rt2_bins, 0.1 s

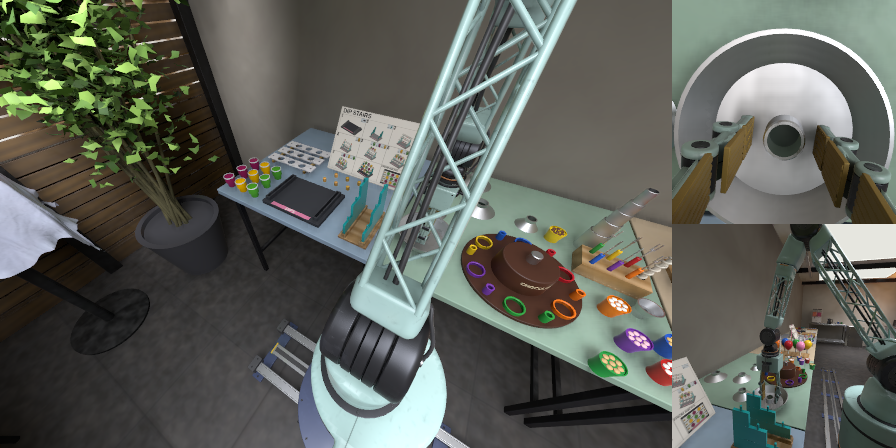R 22 -519 794, 0 0 -100, 5 100 0, 66. Base. Camera 21 141 1443, 35 -59 -73, -86 -51 0

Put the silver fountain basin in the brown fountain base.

0 128 128 128 128 128 128 209 128 128 128
